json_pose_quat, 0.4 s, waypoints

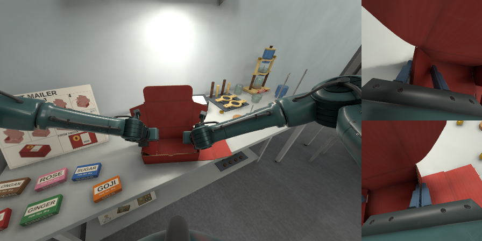R 552 -74 50, 71 1 -70, 1 -100 0, 2. L 556 127 45, 62 -7 -79, -3 -100 7, 48. Base. Camera 113 -4 476, 80 -1 -60, -2 -100 0
{"right": {"position": [0.552, -0.074, 0.050], "rotation": [0.002, -0.923, -0.004, -0.385], "gripper": 0.002}, "left": {"position": [0.556, 0.127, 0.045], "rotation": [0.036, 0.945, -0.002, 0.326], "gripper": 0.048}, "base": [0.000, 0.000, 0.000]}

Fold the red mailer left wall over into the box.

{"right": {"position": [0.555, -0.074, 0.047], "rotation": [-0.002, -0.924, -0.001, -0.383]}, "left": {"position": [0.554, 0.144, 0.019], "rotation": [0.004, 0.953, -0.003, 0.303], "gripper": 0.037}}
